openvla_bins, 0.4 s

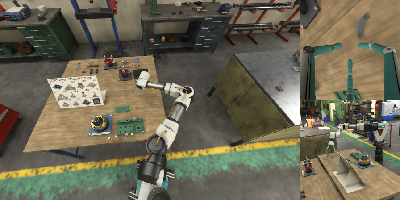R -128 -109 1193, -28 27 92, 48 87 -11, 55, tips 0 -34 200, 29 17 199, -29 17 199. Base. Head -76 56. Camera 986, 0 -55 -83

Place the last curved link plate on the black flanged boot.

152 111 157 145 110 101 80 128 128 128 128 128 128 128 128 128 128 128 128 128 128
